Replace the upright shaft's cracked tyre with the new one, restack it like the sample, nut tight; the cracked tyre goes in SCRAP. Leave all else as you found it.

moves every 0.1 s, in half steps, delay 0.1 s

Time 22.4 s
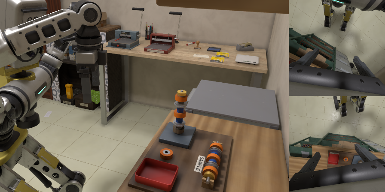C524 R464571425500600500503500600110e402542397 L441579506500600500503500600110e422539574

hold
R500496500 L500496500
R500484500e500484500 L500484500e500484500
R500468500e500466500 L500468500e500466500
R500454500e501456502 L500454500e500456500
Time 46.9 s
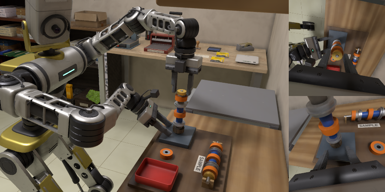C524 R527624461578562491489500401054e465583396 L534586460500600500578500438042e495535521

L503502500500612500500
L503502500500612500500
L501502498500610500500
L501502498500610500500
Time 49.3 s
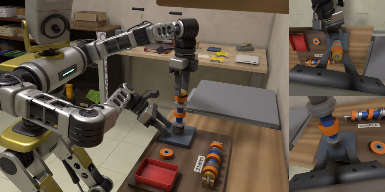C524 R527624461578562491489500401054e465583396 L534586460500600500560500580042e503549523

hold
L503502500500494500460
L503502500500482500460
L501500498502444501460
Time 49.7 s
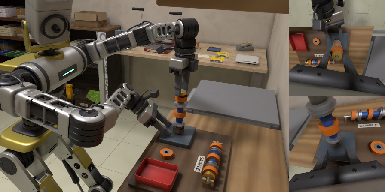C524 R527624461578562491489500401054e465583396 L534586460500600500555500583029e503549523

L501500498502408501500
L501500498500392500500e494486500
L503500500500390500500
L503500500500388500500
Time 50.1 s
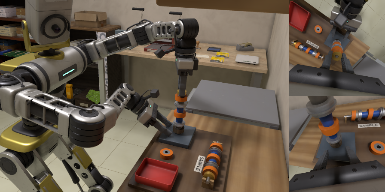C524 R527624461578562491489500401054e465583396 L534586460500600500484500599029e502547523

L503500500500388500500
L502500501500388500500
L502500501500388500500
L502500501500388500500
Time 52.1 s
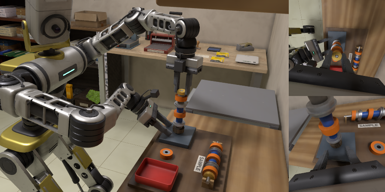C524 R527624461578562491489500401054e465583397 L534586460500600500593500464029e495534520

L498500499500396500500
L500500497500436500500
L501500498500476500500
hold
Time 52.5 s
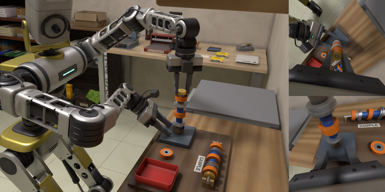C524 R527624461578562491489500401054e465583396 L534585460500600500599500514029e493533519

hold
L501500498500508500513
L501500498500520500500
L501502498500556500500
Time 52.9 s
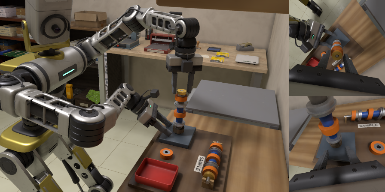C524 R527624461578562491489500401054e465583396 L534585460500600500600500507042e494533520

L503502500500592500500
L503504500500608500500
L502502501500610500500
L502502501500610500500e506508505
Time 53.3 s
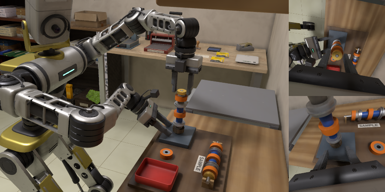C524 R527624461578562491489500401054e465583396 L534585460500600500578500438042e496536521

L501502498500612500500
L501502498500612500500
L503502500500610500500
L503502500502610501500
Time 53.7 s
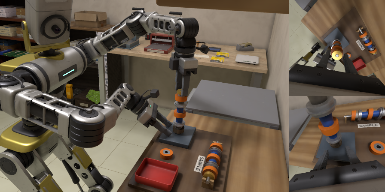C524 R527624461578562491489500401054e465583396 L534586460500600500506500400042e498538522

L503500500502612501500
L501502498500612500500
L503502500500612500500
L501502498500612500500
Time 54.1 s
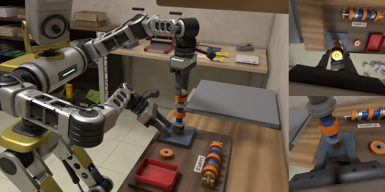C524 R527624461578562491489500401054e465583396 L534585460500600500430500429042e500541522

L501502498500610500500e503506503
L503502500500610500500
L503500500500612500500
L503502500500612500500
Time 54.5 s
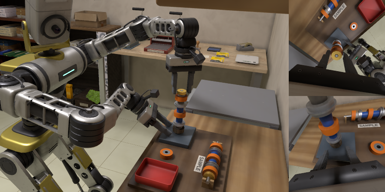C524 R527624461578562491489500401054e465583396 L534585460500600500400500504042e501543523

L503502500500612500500
L500502500502612501500
L501502498502610501500
L501502498500610500500
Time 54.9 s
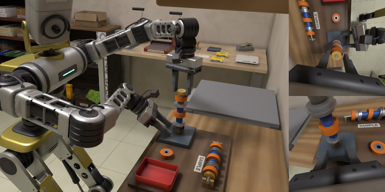C524 R527624461578562491489500401054e465583396 L534585460500600500436500577042e502546523

L503502500500612500500e503504503
L503502500500612500500
L501500498500612500500
L501502498500612500500
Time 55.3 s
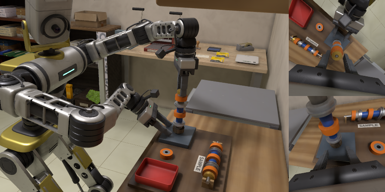C524 R527624461578562491489500401054e465583396 L534585460500600500515500599042e503548523

L503502500502604501500
L502502501502564501500
L501500498500522500500
hold
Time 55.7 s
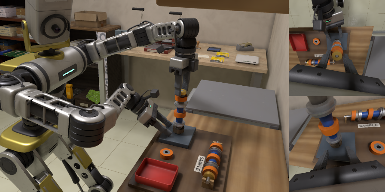C524 R527624461578562491489500401054e465583396 L534585460500600500560500580042e503549523

L503502500500500500500
hold
L503502500500498500460
L501502498500494500460
L501500498500482500466
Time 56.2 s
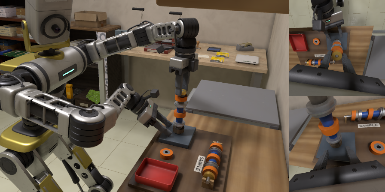C524 R527624461578562491489500401054e465583396 L534585460500600500559500581029e503549523

L501500498500446500500
L501500498500408500500
L501500498500392500500e494486498
L501500498500388500500
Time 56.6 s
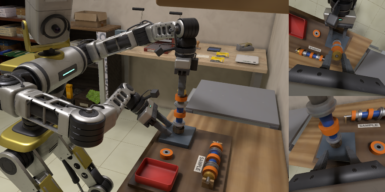C524 R527624461578562491489500401054e465583396 L534585460500600500505500600029e503547523

L500500500500388500500
L502500501500388500500
L502500501500390500500
L502500501500388500500
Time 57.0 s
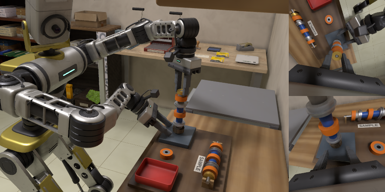C524 R527624461578562491489500401054e465583396 L534585460500600500429500570029e502546523

L500500500500388500500
L500500500500388500500e492484501
L500500500500388500500
L502500501500388500500
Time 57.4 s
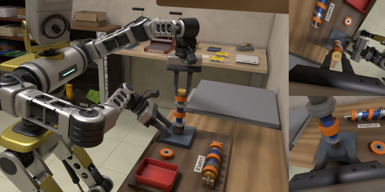C524 R527624461578562491489500401054e465583396 L534585460500600500400500494029e500543522

L500500500500390500500
L500500500500390500500
L500500500500388500500
L500500500500388500500
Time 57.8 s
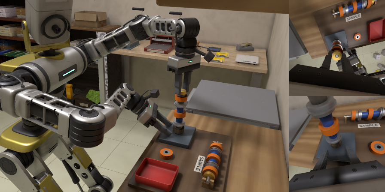C524 R527624461578562491489500401054e465583396 L534585460500600500437500422029e499541522

L500500500500388500500
L500500500500388500500e489480498
L500500500500388500500
L500500500500390500500
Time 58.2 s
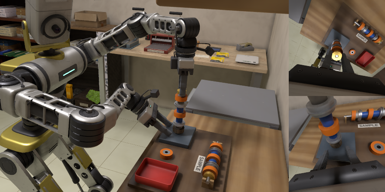C524 R527624461578562491489500401054e465583396 L534585460500600500516500401029e497538522

L500500500500390500500
L500500500500388500500
L500500500500388500500
L500500500500388500500
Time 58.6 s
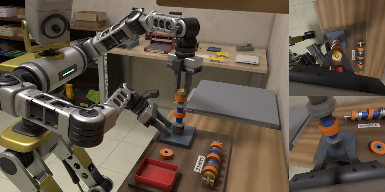C524 R527624461578562491489500401054e465583396 L534585460500600500584500446029e496535521

L500500500500388500500
L500500500500396500500
L500500500500436500500
L501500498500478500500
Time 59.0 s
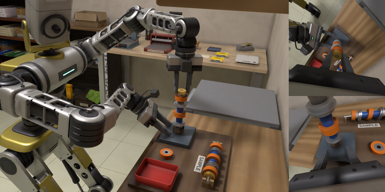C524 R527624461578562491489500401054e465583396 L534585460500600500599500512029e494533520

L501500498500496500500
hold
hold
L501500498500508500513
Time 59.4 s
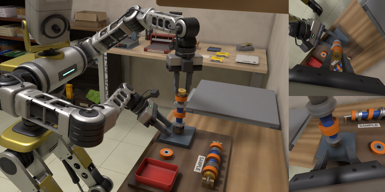C524 R527624461578562491489500401054e465583396 L534585460500600500599500514029e494533520

L501500498500520500500
L502502501500552500500e501500498
L502504501500584500500
L503502500500598500500
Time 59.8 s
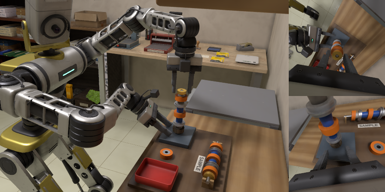C524 R527624461578562491489500401054e465583396 L534585460500600500597500477042e494533520

L503502500500602500500
L503502500500604500500
L501502498501604498500
L503502500501602498500
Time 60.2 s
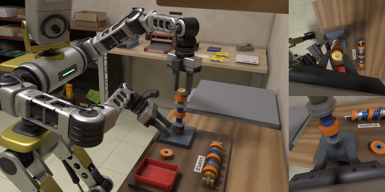C524 R527624461578562491489500401054e465583396 L534585460500600500553500415042e497537522

L503500500500602500500
L503502500502602501500
L503502500502602501500
L501502498500604500500
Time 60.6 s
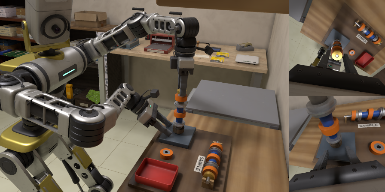C524 R527624461578562491489500401054e465583396 L534585460500600500480500402042e499540522

L502502501500604500500
L501502498500602500500e503506503
L501502498500602500500
L501500498500604500500
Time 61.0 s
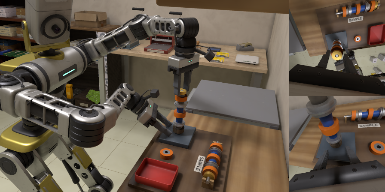C524 R527624461578562491489500401054e465583396 L534585460500600500417500444042e500541523

L503502500502604501500
L503502500502602501500
L501502498500602500500
L502500501500602500500
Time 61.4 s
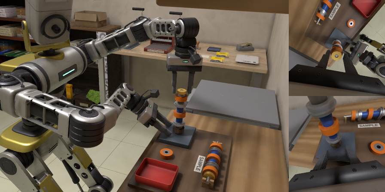C524 R527624461578562491489500401054e465583396 L534585460500600500402500518042e501544523

L503502500500596500500
L501502498500560500500
L503502500500522500500
hold
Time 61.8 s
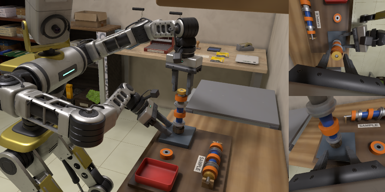C524 R527624461578562491489500401054e465583396 L534585460501600500420500561042e502546523

hold
L501500498502492501460
L501500498502480501460
L500502500500448500471e496488502
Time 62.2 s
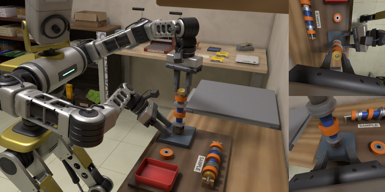C524 R527624461578562491489500401054e465583396 L534585460500600501416500555029e502545522

L500502500500416500500
L500502500500400500500
L500502500500398500500
L500502500500398500500
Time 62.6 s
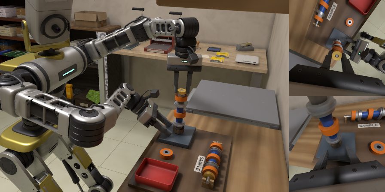C524 R527624461578562491489500401054e465583396 L534585460500600500401500490029e501543523

L500502500500396500500
L500502500500396500500
L500502500500396500500e490486499
L500502500500396500500
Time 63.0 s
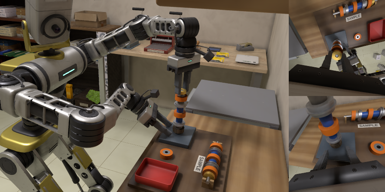C524 R527624461578562491489500401054e465583396 L534585460500600500436500423029e499541522

L500502500500398500500
L500502500500398500500
L500502500500396500500
L500502500500396500500
